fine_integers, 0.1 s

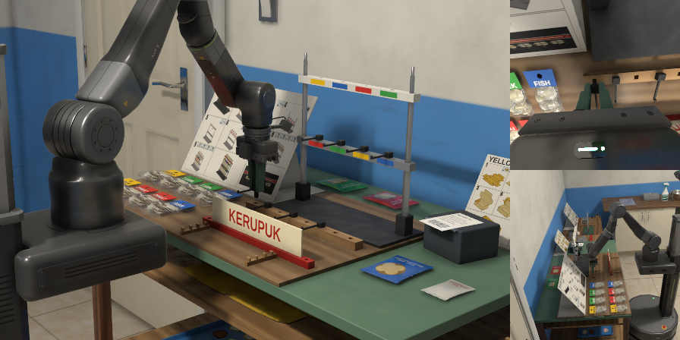R 563 88 74, 0 0 -100, 1 -100 0, 14. Base. Camera -607 -1383 617, 60 76 -26, 78 -62 1
56324,8849,7441,-31406,-180,-36,1409,0,0,0

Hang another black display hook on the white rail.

56191,8338,11673,-31406,-179,-23,33,0,6,1
